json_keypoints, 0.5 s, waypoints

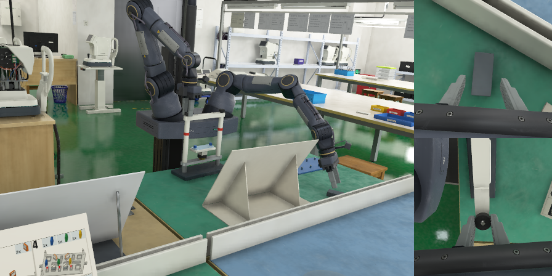R 279 -170 1043, 0 0 -100, 98 19 0, 25. L 724 310 812, 36 19 -92, 47 -88 0, 59. Base. Camera 1701 -1028 1389, -80 54 -26, 54 84 7
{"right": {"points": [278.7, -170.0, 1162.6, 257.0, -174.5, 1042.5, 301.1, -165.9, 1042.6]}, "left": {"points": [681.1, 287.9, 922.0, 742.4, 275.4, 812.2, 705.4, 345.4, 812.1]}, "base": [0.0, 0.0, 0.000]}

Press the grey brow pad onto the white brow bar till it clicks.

{"right": {"points": [279.1, -169.6, 1162.7, 249.9, -175.3, 1042.7, 308.9, -164.4, 1042.8]}, "left": {"points": [695.9, 296.7, 883.7, 757.3, 284.2, 774.0, 720.3, 354.2, 773.9]}}
